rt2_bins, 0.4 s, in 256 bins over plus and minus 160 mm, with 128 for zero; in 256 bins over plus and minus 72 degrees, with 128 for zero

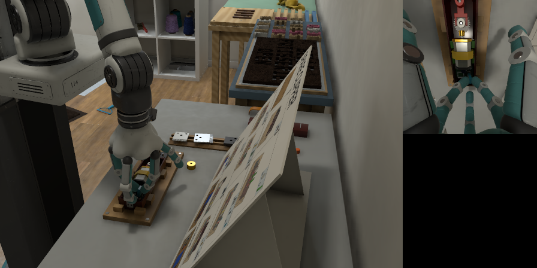R 417 -207 859, 0 0 -100, 68 -73 0, 104, tips 0 -126 121, 100 -33 139, 6 9 149, -25 34 146, -9 -2 147. Base. Camera 770 -790 1364, -30 81 -50, 94 34 0

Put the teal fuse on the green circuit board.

0 126 128 126 128 128 128 93 128 128 128 128 128 128 128 128 128 128 128 128 128 128 128 128 128 128
